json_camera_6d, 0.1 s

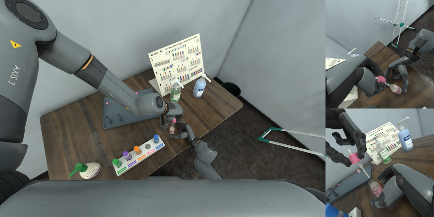R 63 123 742, -89 2 46, 26 -81 52, 54, tips 17 11 124, 27 82 125, 6 82 124, -13 40 66. L 57 58 646, -1 55 84, -87 41 -28, 16, tips 16 -30 123, 25 -62 124, 6 -63 124, -14 -43 56. Base. Head 0 57. Camera 728, 0 -55 -84
{"right": {"position": [0.063, 0.123, 0.742], "rotation": [-0.388, -0.580, -0.716, 0.256, -0.814, 0.521], "gripper": 0.054, "thumb": [0.017, 0.011, 0.124], "index": [0.027, 0.082, 0.125], "middle": [0.006, 0.082, 0.124], "ring": [-0.013, 0.040, 0.066]}, "left": {"position": [0.057, 0.058, 0.646], "rotation": [0.499, 0.728, -0.470, -0.867, 0.415, -0.278], "gripper": 0.016, "thumb": [0.016, -0.030, 0.123], "index": [0.025, -0.062, 0.124], "middle": [0.006, -0.063, 0.124], "ring": [-0.014, -0.043, 0.056]}, "base": [0.000, 0.000, 0.000], "head": [-0.002, 0.994]}

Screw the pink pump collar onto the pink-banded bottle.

{"right": {"position": [0.063, 0.123, 0.742], "rotation": [-0.389, -0.579, -0.717, 0.254, -0.815, 0.521], "gripper": 0.054, "thumb": [0.017, 0.011, 0.124], "index": [0.027, 0.083, 0.125], "middle": [0.006, 0.083, 0.124], "ring": [-0.014, 0.040, 0.066]}, "left": {"position": [0.057, 0.058, 0.646], "rotation": [0.499, 0.728, -0.470, -0.867, 0.415, -0.278], "gripper": 0.001, "thumb": [0.019, -0.051, 0.116], "index": [0.024, -0.051, 0.121], "middle": [0.006, -0.051, 0.119], "ring": [-0.013, -0.043, 0.056]}, "base": [0.000, 0.000, 0.000], "head": [-0.002, 0.993]}
